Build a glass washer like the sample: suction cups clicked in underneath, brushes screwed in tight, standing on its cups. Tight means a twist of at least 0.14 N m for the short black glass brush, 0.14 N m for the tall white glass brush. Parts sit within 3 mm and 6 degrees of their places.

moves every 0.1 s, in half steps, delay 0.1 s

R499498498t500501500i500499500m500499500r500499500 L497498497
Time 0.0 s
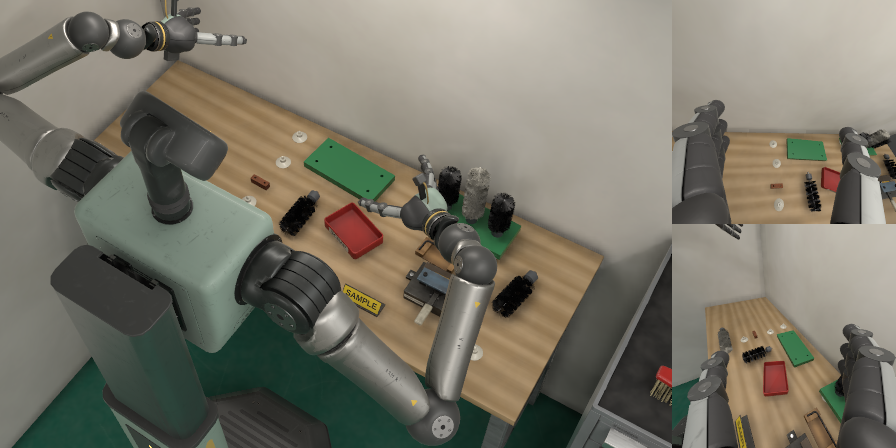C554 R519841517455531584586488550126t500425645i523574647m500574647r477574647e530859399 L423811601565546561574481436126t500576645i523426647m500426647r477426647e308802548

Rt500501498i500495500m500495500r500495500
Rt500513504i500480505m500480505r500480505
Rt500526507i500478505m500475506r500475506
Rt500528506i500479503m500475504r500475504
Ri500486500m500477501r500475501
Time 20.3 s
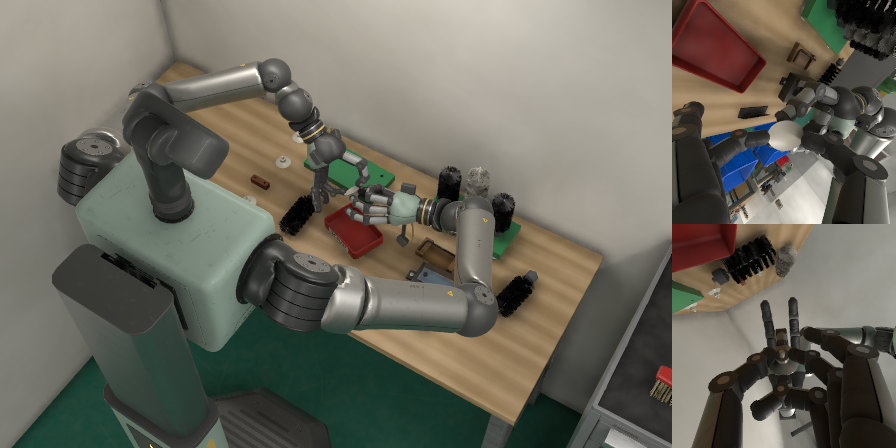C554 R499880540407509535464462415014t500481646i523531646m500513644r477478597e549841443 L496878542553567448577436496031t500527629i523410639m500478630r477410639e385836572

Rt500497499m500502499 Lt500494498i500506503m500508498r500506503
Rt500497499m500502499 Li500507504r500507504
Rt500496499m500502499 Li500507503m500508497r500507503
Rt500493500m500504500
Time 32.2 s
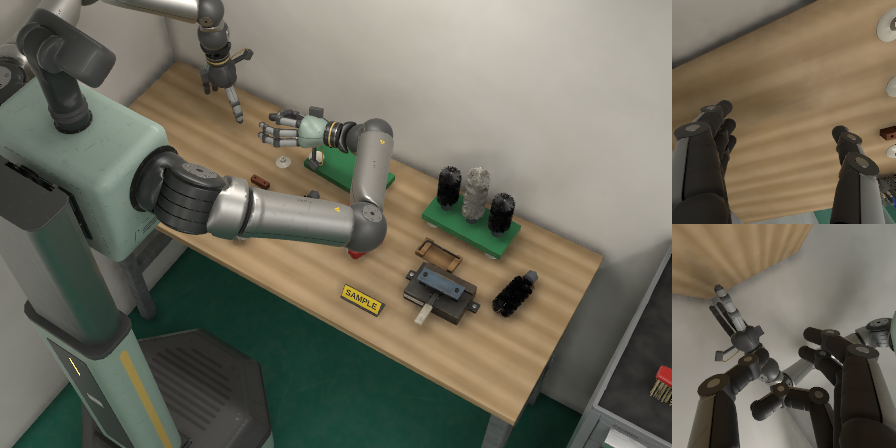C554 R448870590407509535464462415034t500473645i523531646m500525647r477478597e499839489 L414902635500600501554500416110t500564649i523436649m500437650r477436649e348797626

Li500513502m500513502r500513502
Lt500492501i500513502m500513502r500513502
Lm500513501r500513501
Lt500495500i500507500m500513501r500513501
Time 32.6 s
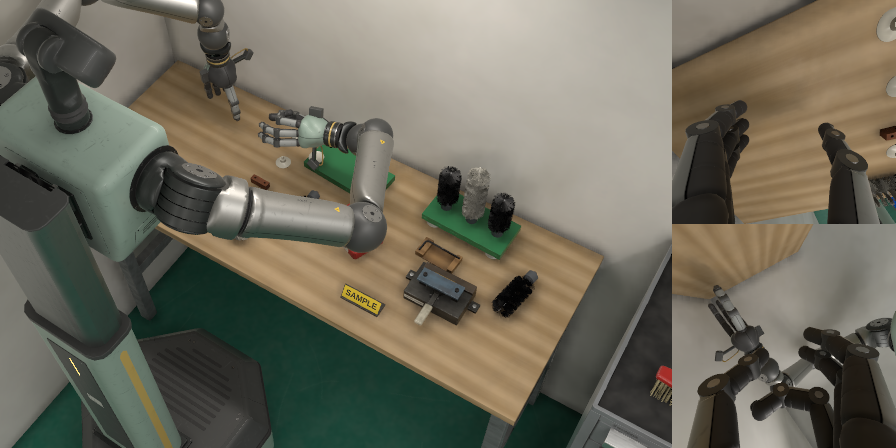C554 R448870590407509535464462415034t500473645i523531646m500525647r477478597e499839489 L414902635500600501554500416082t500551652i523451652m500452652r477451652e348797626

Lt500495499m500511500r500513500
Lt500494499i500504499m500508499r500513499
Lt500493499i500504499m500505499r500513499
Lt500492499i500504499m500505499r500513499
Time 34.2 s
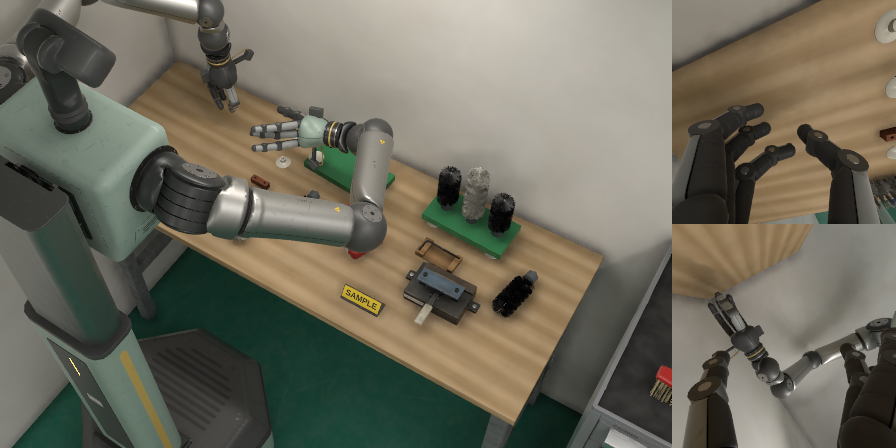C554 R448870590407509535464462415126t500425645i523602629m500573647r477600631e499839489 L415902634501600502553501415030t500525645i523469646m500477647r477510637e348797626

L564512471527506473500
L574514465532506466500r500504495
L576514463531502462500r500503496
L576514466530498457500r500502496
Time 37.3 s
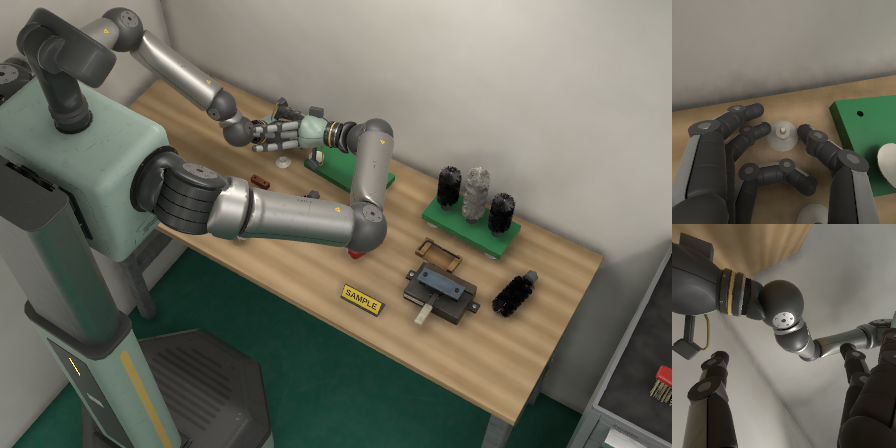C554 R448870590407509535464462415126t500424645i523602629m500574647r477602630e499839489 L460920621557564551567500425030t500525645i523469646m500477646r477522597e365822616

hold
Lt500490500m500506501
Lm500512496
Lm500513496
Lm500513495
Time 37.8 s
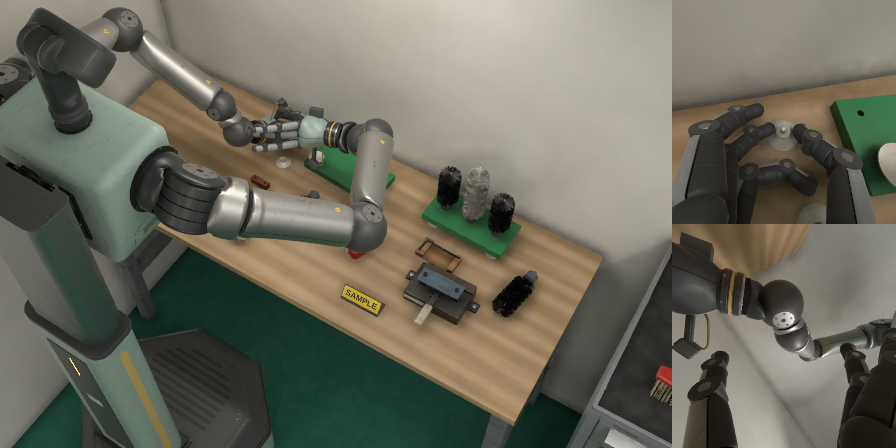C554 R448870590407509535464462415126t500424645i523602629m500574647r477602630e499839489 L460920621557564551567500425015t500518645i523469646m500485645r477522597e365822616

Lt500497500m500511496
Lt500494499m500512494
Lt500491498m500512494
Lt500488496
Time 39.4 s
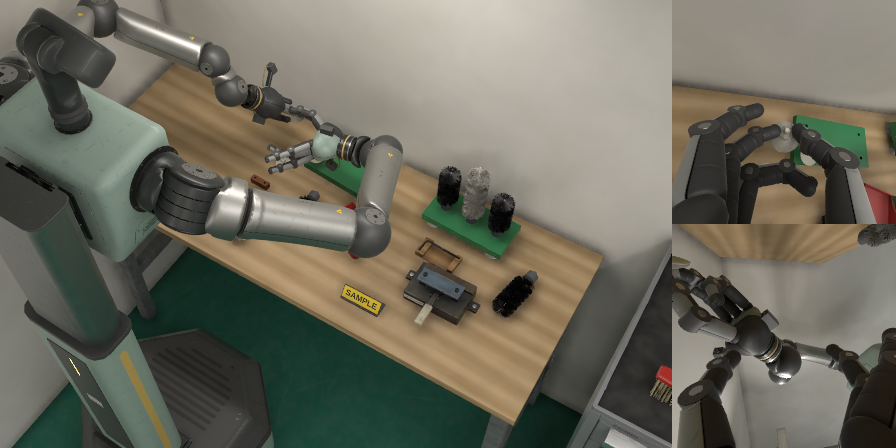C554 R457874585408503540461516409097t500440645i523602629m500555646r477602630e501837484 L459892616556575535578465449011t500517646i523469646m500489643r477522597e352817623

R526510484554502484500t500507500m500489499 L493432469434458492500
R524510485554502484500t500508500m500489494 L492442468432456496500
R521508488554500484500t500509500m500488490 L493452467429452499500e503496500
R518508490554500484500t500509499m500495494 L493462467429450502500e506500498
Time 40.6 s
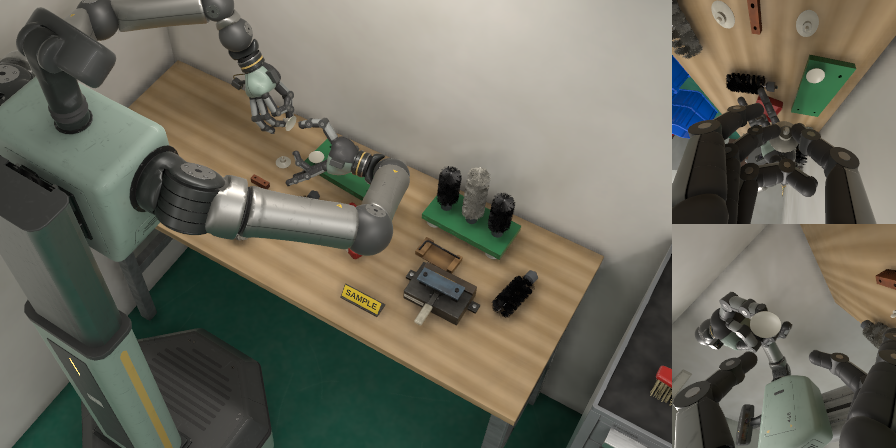C554 R465878582409491540473586457056t500461638i523603629m500535636r477602630e502835485 L455876593542581460552515584011t500517646i523469646m500489643r477522597e351819623

Rt500500498m500501500 L492504468452468527500
Ri500501499 L494496477468480518500
Rt500501498i500501500 L494494487485490510500e504496499
Le503492500
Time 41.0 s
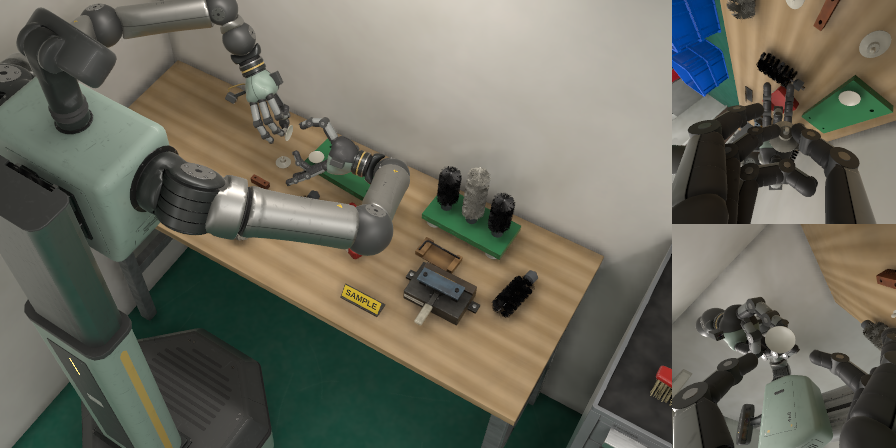C554 R465878582409491540473586457056t500462635i523603629m500536636r477602630e502835484 L454876586539573444528549583011t500517646i523469646m500489643r477522597e352824622

L497498500
Rt500500499
hold
hold
R482498512499498496500t500503496m500497496
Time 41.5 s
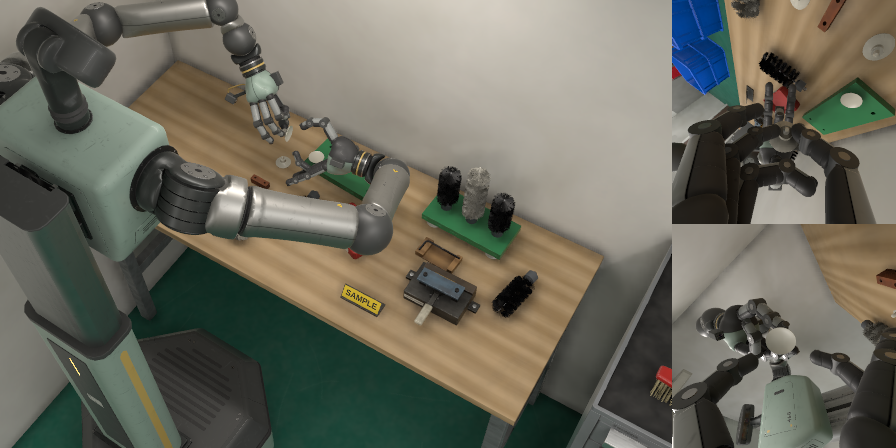C554 R465878582409491540473586457055t500463634i523602629m500536636r477602630e502835485 L454876586539573443528549582011t500517646i523469646m500489643r477522597e352823622

R469496525498496491500t500502500m500496499
R468496524t500501499m500499499
R475496513497500497500m500499500
R483498504t500502500i500499501m500496498r500498502
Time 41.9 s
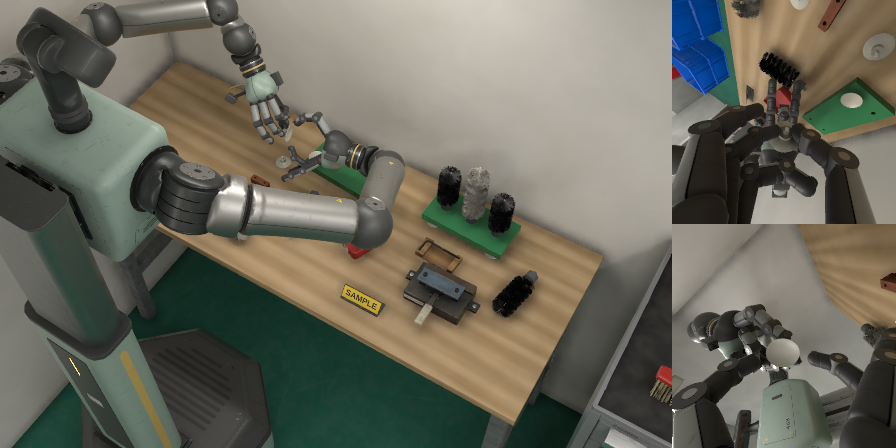C554 R460878585408495538477587456051t500465633i523602629m500533634r477602629e502834488 L454876586539573444528549583011t500517646i523469646m500489643r477522597e352823622

R490498500t500501499i500500499m500501500r500501500
R493498501t500502500i500499500m500498499r500499501
Rt500500499i500501499m500502499r500501499
R497498500t500500499
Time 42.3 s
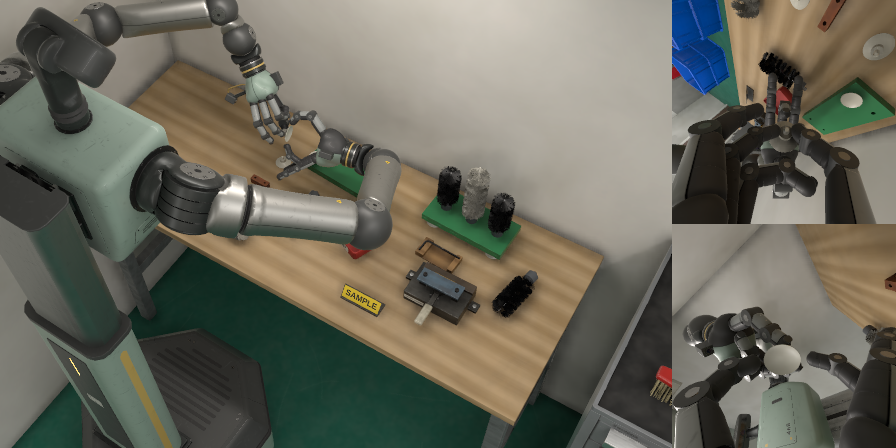C554 R458877586408495539477586455049t500466632i523600632m500532633r477602630e502835488 L454876586539573444528549583011t500517646i523469646m500489643r477522597e352823622

Ri500503498
Rt500501498i500503497m500499498
Rt500504498m500495498
Rt500507499m500492499
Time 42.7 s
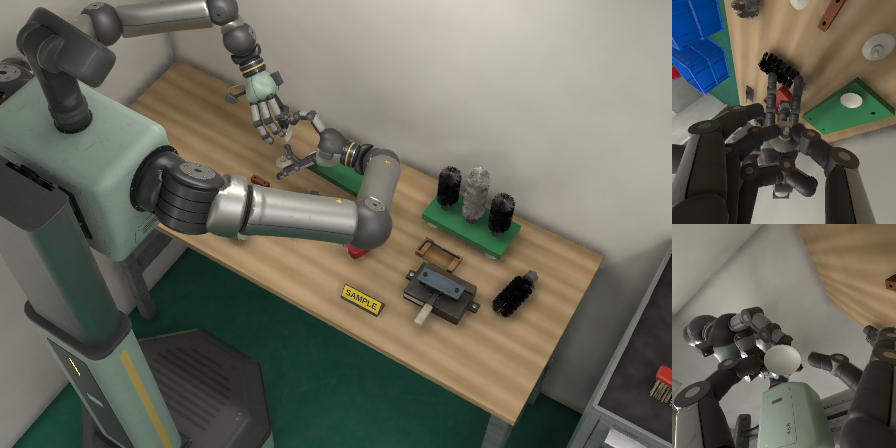C554 R458878586408495539477586455049t500466630i523601631m500533632r477601630e502835488 L454876586539573444528549583011t500517646i523469646m500489643r477522597e352823622

Rt500510499m500490500
Rm500489500
Rt500501500m500495500
Rm500498499r500501499 Lt500496498
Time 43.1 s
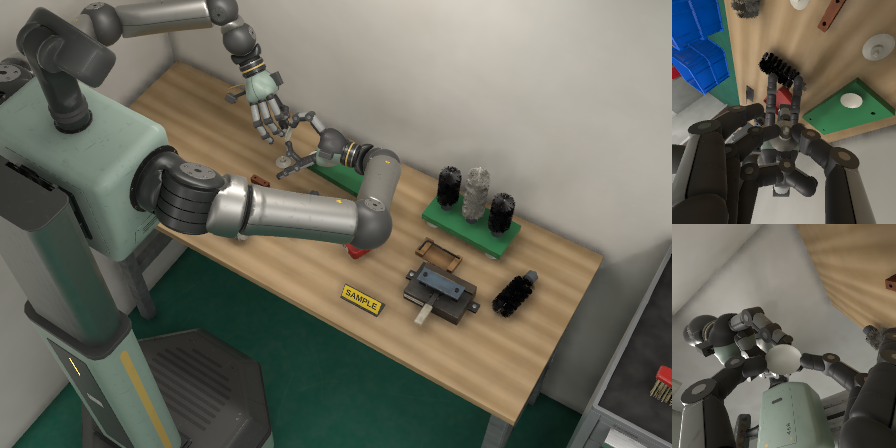C554 R458877586408495539477586455033t500473629i523602629m500524631r477601630e502835488 L454876586539573444528549583011t500517646i523469646m500489643r477522597e352823622

Rt500502499i500497503m500496497r500499500 Lt500494498
R497496500t500503498i500494505r500497502 Lt500492497
Rt500505498i500494505m500494498r500496503 Lt500490496
Ri500494505m500493498r500497502 Lm500509496
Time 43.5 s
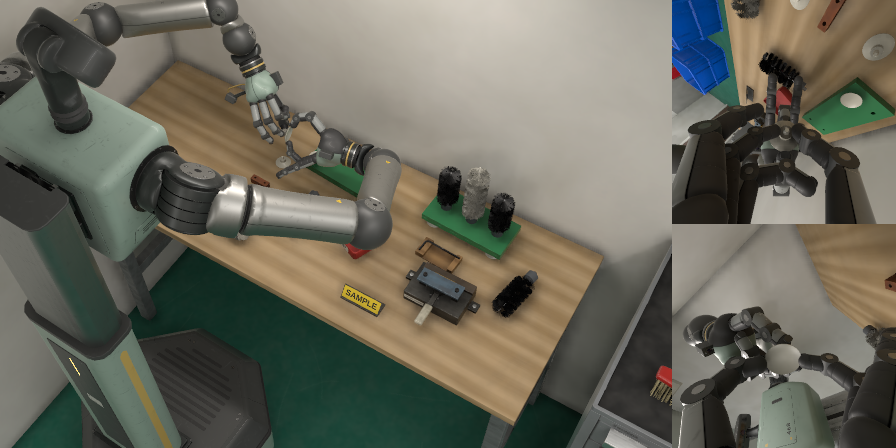C554 R458877586408495539477586455032t500473629i523600631m500523630r477598633e502835488 L454876586539573444528549583011t500517646i523469646m500489643r477522597e352823622

Ri500494505m500493498r500498502 Lt500490496
Rt500505498i500493505m500492497r500499501
Ri500494504r500499501
Ri500496503r500498501
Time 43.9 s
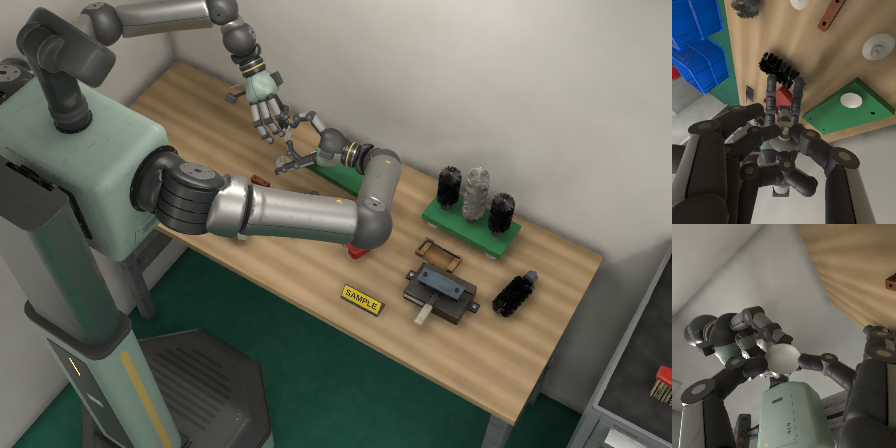C554 R459877586408495539477586455031t500474629i523593637m500522630r477592638e502834488 L454876586539573444528549583011t500516645i523469646m500488643r477522597e352823622

R494498499i500495503r500498502
hold
R496498501i500498501r500497502
Ri500498501r500499501
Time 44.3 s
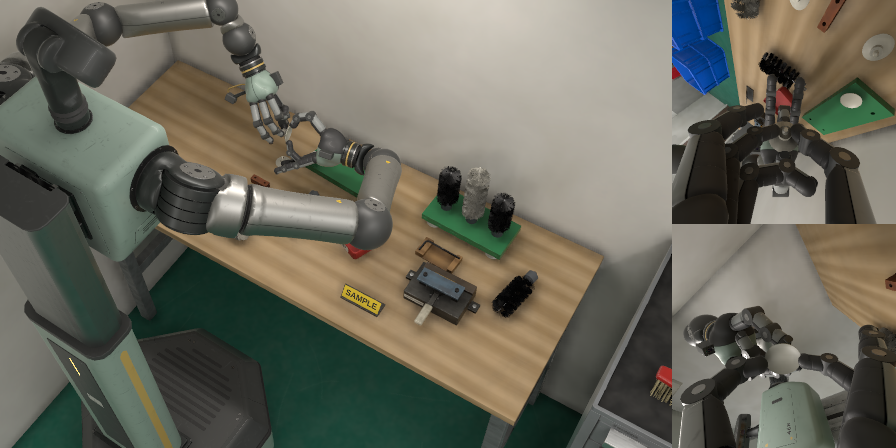C554 R458877586408495539477586455031t500474629i523586642m500522630r477590639e502834487 L454876586539573444528549583011t500516645i523469646m500488643r477522597e352823622

Ri500497501
hold
Ri500497502 Lt500503499m500498499
Ri500496502
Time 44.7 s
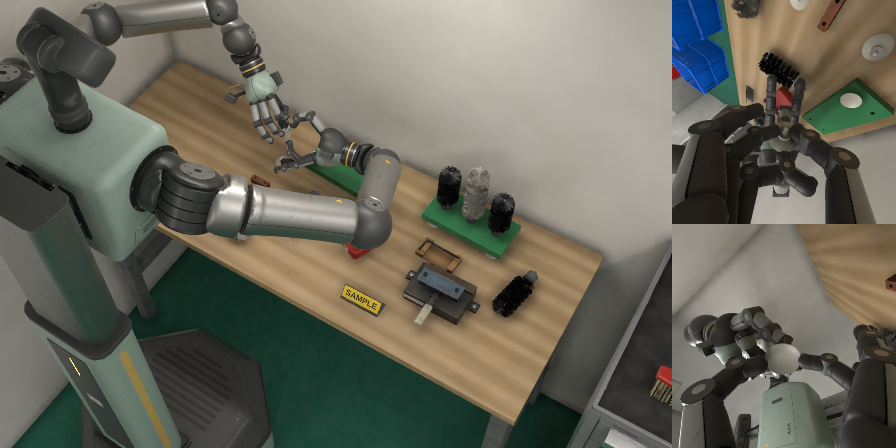C554 R458877586408495539477586455031t500474629i523583643m500523630r477589640e502834488 L454876586539573444528549583011t500516645i523469646m500488643r477522597e352823622

Lt500503499m500498499
Ri500499500 Lt500503499m500498499
Ri500499500 Lt500504499m500498499
Ri500498500 Lt500505500m500497500
Lt500506501m500495501
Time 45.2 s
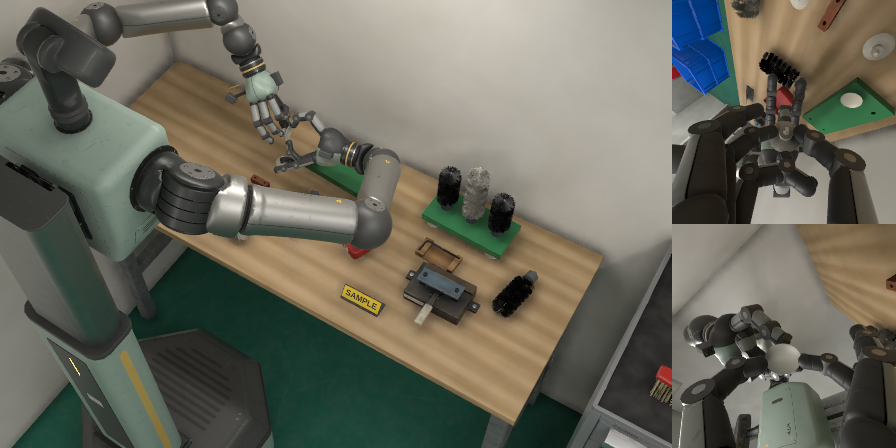C554 R458877587408495539477586455031t500474629i523580644m500522630r477589640e502835488 L454876586539573444528549583018t500521644i523469646m500485641r477522597e352823622

Lm500495502
Lm500495502
Lm500497501
Lm500498501
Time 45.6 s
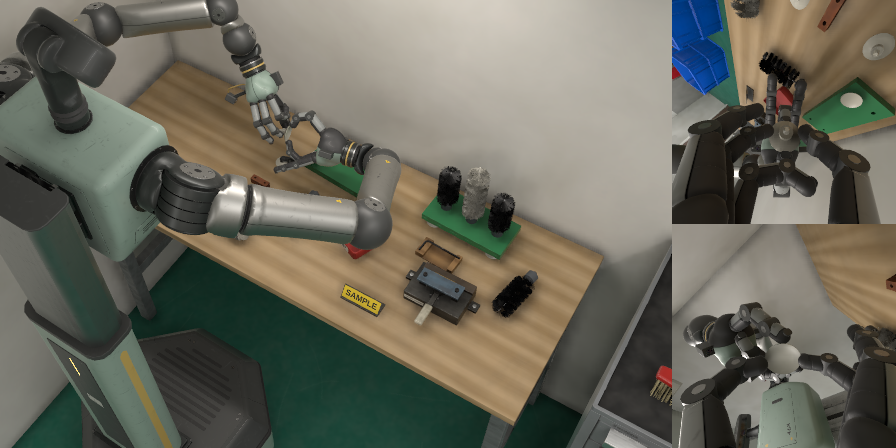C554 R458877587408495539477586455031t500474629i523577645m500522630r477589640e502835488 L454876586539573444528549583029t500526645i523469646m500480643r477522597e352823622

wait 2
R513494484495502494500t500509496i500503499m500487494r500501499 L482496512497494503500m500498502
R529492469490504485500t500513494m500481490 L468498527492488509500e473490512
R538490464477508469500i500501500m500480490r500499500 L464508532482470525500m500498502e475488510
R539494468466512455500t500514494m500479490r500496502 L471518531469452541500e490498503
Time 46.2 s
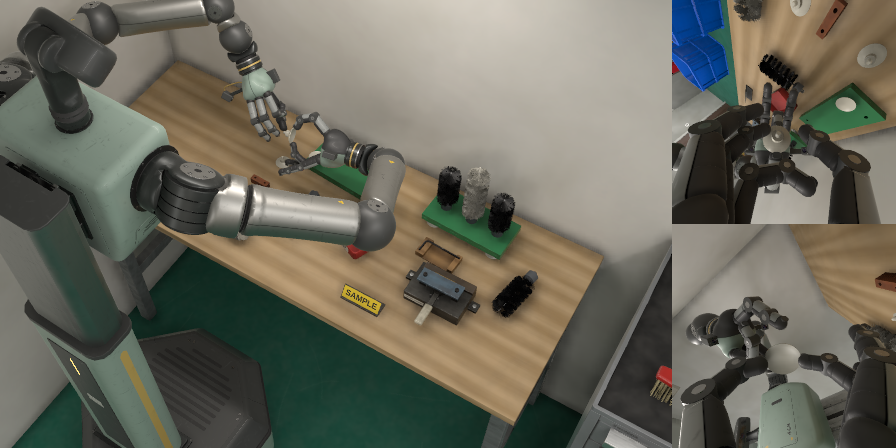C554 R462877584408502540481586452031t500474629i523579644m500523630r477589640e504831484 L451876589539573443522552582032t500526645i523469646m500477645r477522597e349822623

R545500473461514446500i500498501r500495503 L480528529463442546500e496504501
R549506481460514445500m500479489r500494503 L485536526463440549500
R552512491460514448500 L489538525464442548500e508516494
R554518497461514449500 L491540523464442548500e508512494
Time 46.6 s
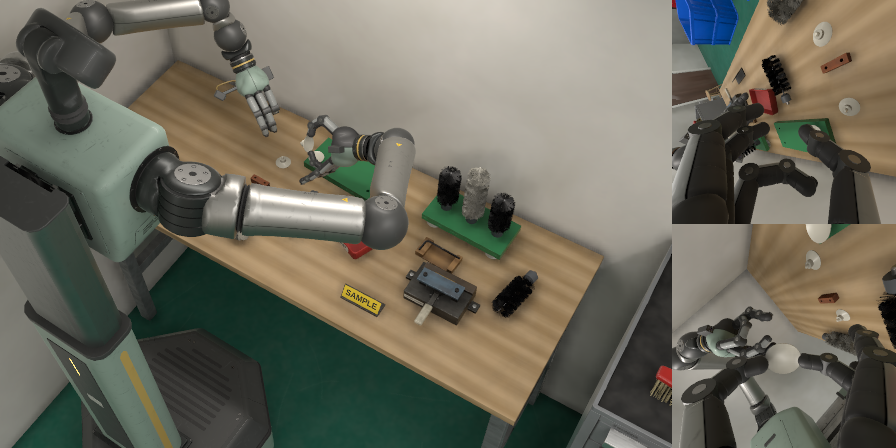C554 R472878578421545543504573431030t500474629i523578645m500522631r477584642e508815475 L447882595538571440471570565033t500526645i523469646m500476646r477522597e347823624

R557524503462514448500r500496502 L492540522464442548500e511518491
R560530507462514448500 L495542519463440549500e514528486
R563536513462514451500 L496542517464442548500e514520489
R565540516463512452500 L497544515464442548500e515516490
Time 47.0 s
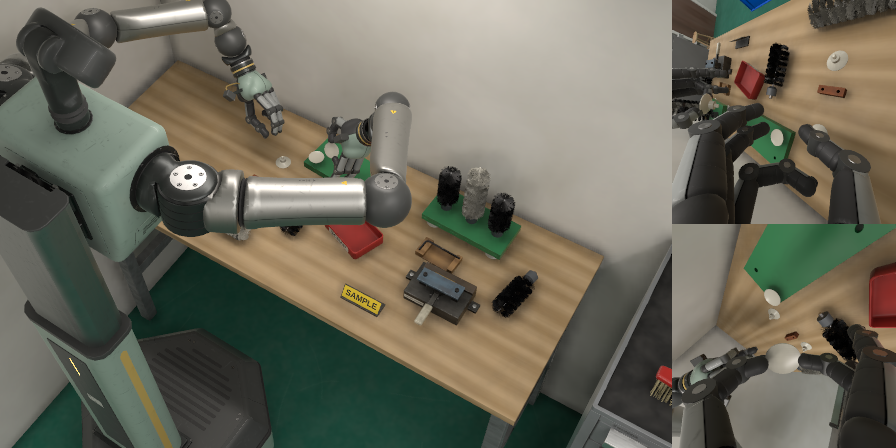C554 R486884578450580532517546413030t500474630i523578645m500522631r477580644e509806482 L446891600539568438425563521033t500526645i523469646m500476646r477522597e348828622

R567544522466512453500 L500544516464442548500
R568550527468512454500 L500546513464442548500
R568558529469512459500 L502546512464442548500
R565564529474510465500 L504546507466446544500
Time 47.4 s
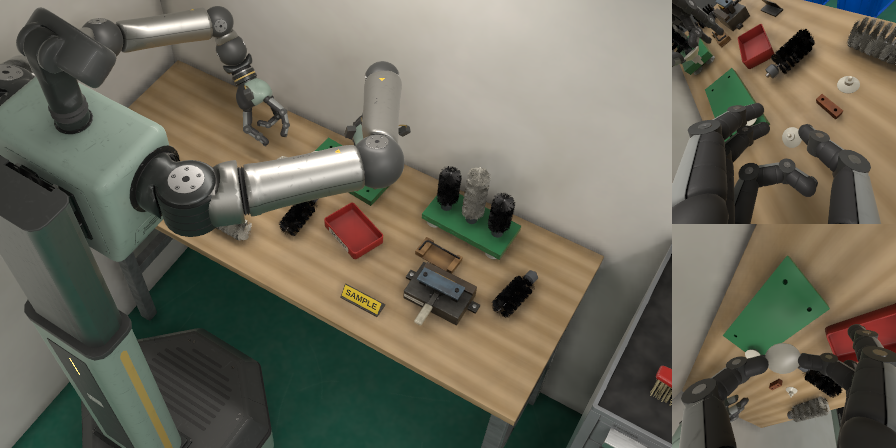C554 R503895582483598512519515403030t500474630i523578645m500522631r477579645e506802503 L446902604542565437409530471033t500526645i523469646m500476646r477522597e351833619

R549558525485506479500 L505540503477462532500
R528544516 L505530496490480516500
R511524504 L502514493497492505500
R500506500502500499500
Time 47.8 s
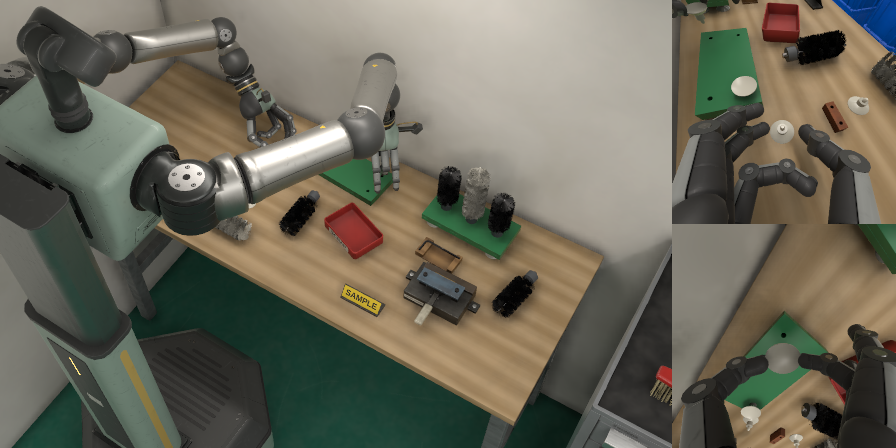C554 R515907587500600499515499401030t500474630i523578645m500522631r477579645e498806520 L448911605544564437418501443033t500526645i523469646m500476646r477522597e355838615

hold
hold
hold
hold
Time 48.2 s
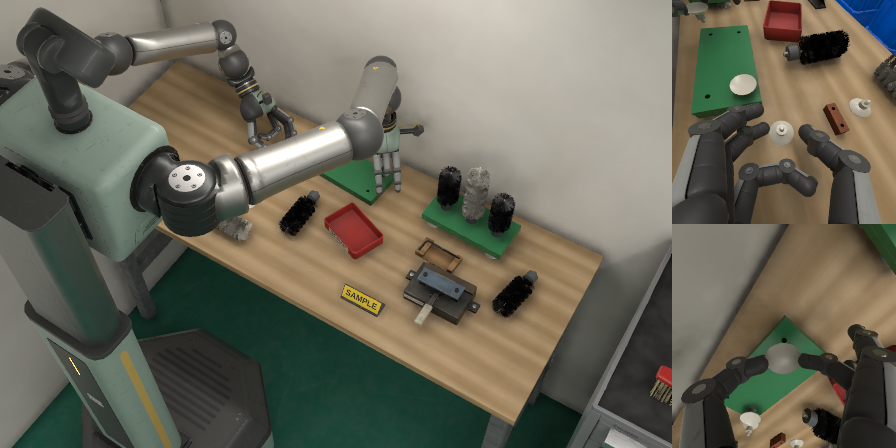C554 R515908587500600500515500401030t500474630i523578645m500522631r477579645e498807521 L448911605545564438419500442033t500526645i523469646m500476646r477522597e356838614

hold
hold
L497496497
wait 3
R497512497 L499512493
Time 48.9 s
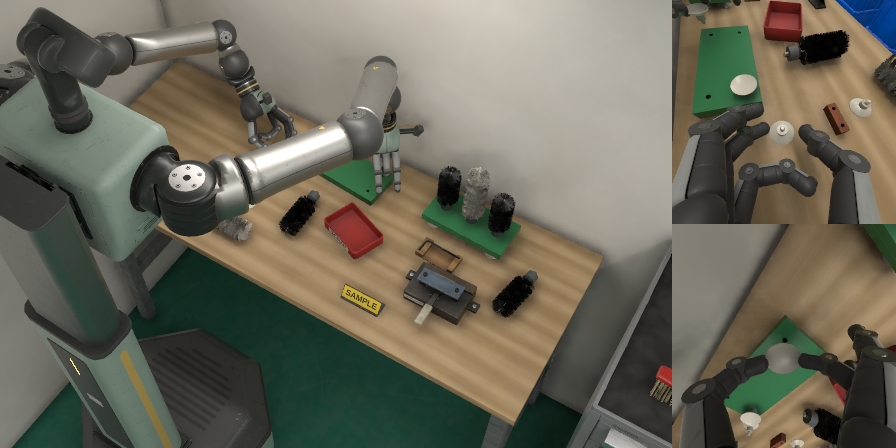C554 R515908587500600500515500401030t500474630i523578645m500522631r477579645e498807521 L448911605545564438419500442033t500526645i523469646m500476646r477522597e356838614

R498524494 L504524489
R498524494 L507532486
R499516496 L507532486
R497510497 L501526492
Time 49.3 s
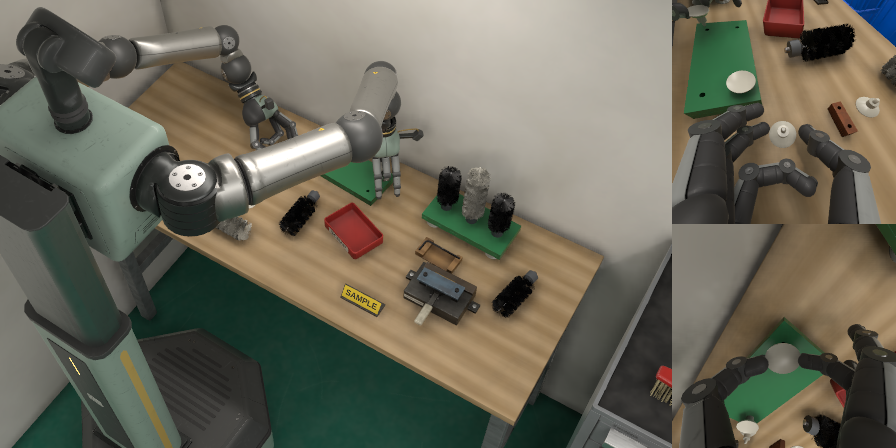C554 R515912587500600500515500401030t500474630i523578645m500522631r477579645e498809521 L450916603545564437419500442033t500526645i523469646m500476646r477522597e359839612

R497506500 L497514497
R497508500
R496508498
R496504498 L496498498
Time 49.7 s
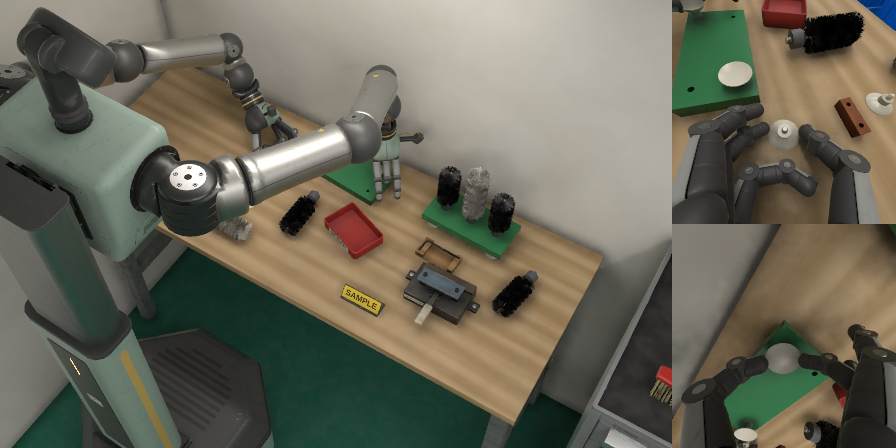C554 R515915587500600500515500401030t500474630i523578645m500522631r477579645e497811522 L450920602545564437419500442033t500526645i523469646m500476646r477522597e362840610

hold
hold
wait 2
L496498495
L495498494
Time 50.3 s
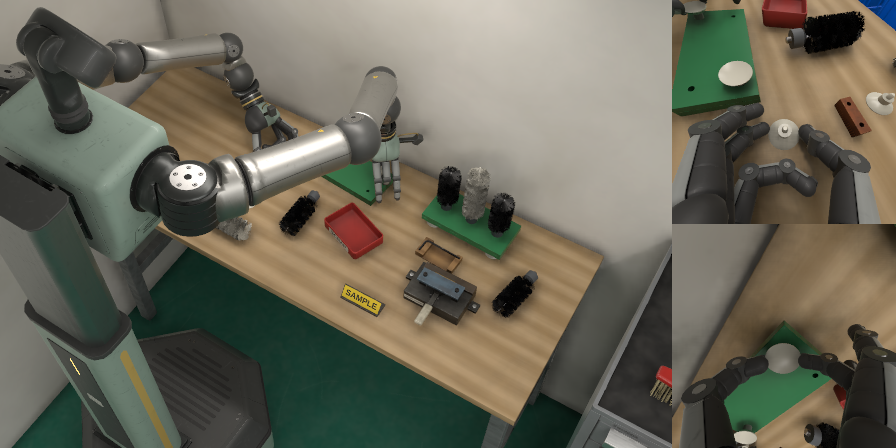C554 R515915587500600500515500401030t500474629i523578645m500523631r477579645e497811522 L450920603545564438419500442033t500526645i523469646m500476646r477522597e362840610

hold
hold
hold
Lt500491500m500506501
Lt500489500m500511497
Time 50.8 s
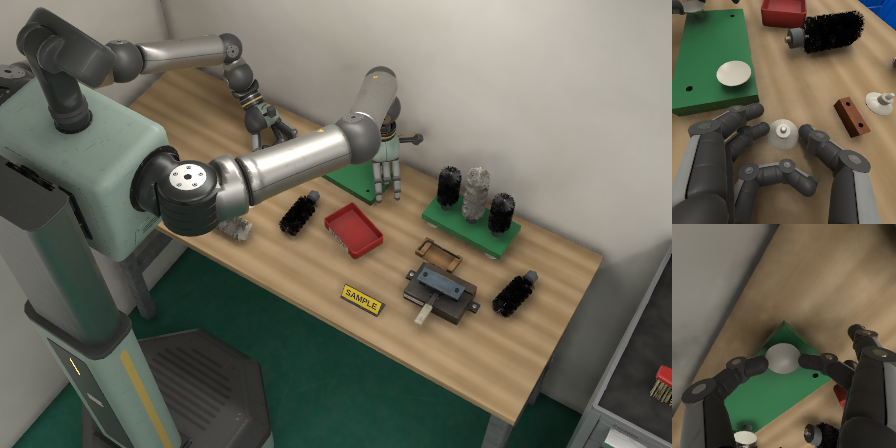C554 R515915587500600500515500401030t500474629i523578645m500523631r477579645e497811522 L450920602545564438419500442033t500526645i523469646m500476646r477522597e362840610

L496496498t500490500m500512496
Lm500512496
Lt500497500m500509497
Lt500495500m500509497
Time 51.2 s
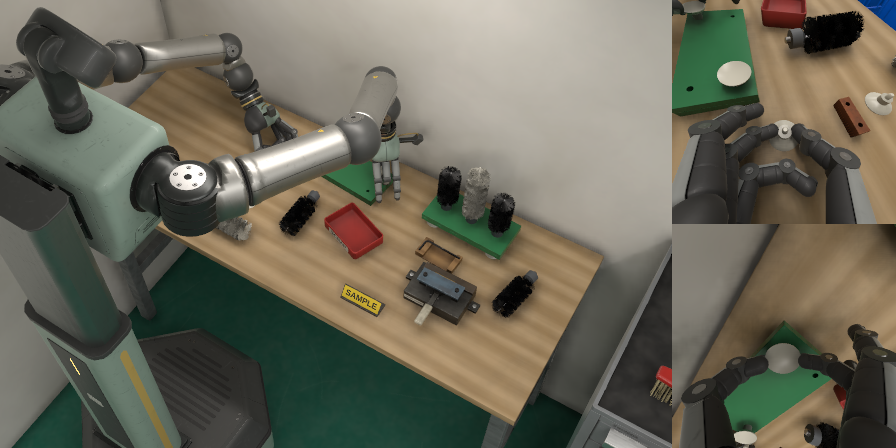C554 R515915587500600500515500401030t500474629i523578645m500523631r477579645e497811522 L450920602545564438419500442013t500517645i523469646m500487644r477522597e361840610

Lt500493499m500510496
Lt500490498
Lt500488496
Lt500486495
